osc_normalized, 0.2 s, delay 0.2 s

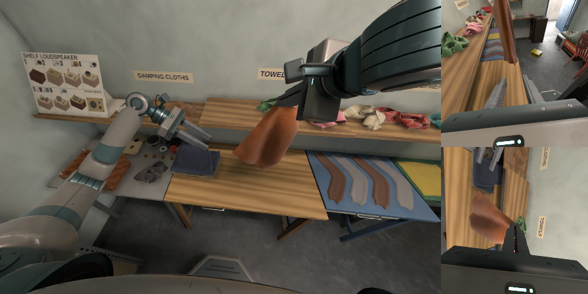R 512 -125 1398, 73 15 -67, 68 -7 73, 3. L 527 104 1203, -7 -84 -55, -100 5 6, 46. Base. Camera 135 8 1613, 67 7 -74, 10 -100 0

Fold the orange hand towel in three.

[0.000, 0.000, 0.000, 0.000, 0.000, 0.000, 0.97, -0.017, -0.112, -0.012, 0.000, 0.000, 0.000, 0.29, 0.000, 0.000, 0.000]
